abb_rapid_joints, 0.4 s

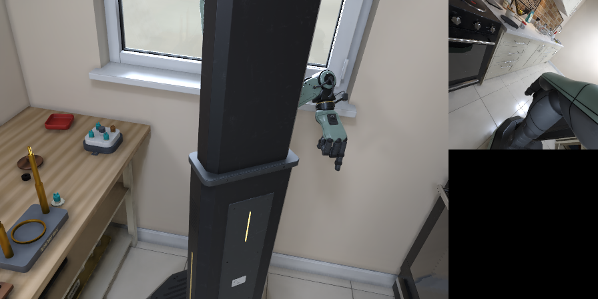R joints 81 11 96 -39 -115 95, 24 -443 141, 0 -1 -100, -98 19 0, 80, tips 20 -13 147, 20 120 150, 8 53 90, -13 49 80. Torso joints 786. Base. Camera -738 393 841, 73 -39 -56, -43 -90 8
MoveAbsJ [81.2,10.8,95.9,-38.8,-114.8,95.5], vmax, fine, tool0;
g_MoveTo 80.2;
Set_thumb [19.5,-13.0,147.5];
Set_index [19.5,119.9,149.9];
Set_middle [7.5,52.6,89.9];
Set_ring [-13.1,48.6,80.3];
Set_torso [786.2];
Set_base [0.0,0.0,0.0];

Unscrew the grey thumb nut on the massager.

MoveAbsJ [69.7,4.7,102.5,-46.3,-112.1,98.0], vmax, fine, tool0;
g_MoveTo 64.7;
Set_thumb [19.6,-1.2,149.0];
Set_index [19.7,109.2,150.5];
Set_middle [7.5,52.6,89.8];
Set_ring [-13.1,48.6,80.2];
